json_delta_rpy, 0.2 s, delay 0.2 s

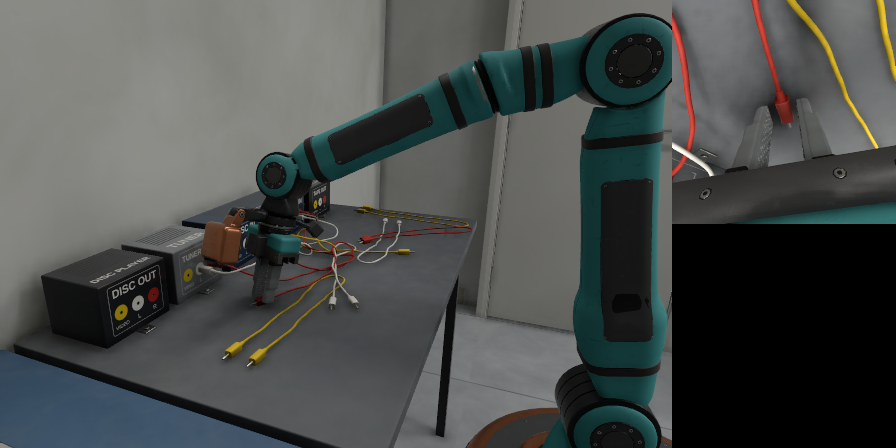R 685 50 821, 14 21 -97, -83 55 -1, 25. Camera 361 769 1198, 24 -93 -29, -97 -25 1

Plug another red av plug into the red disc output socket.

{}
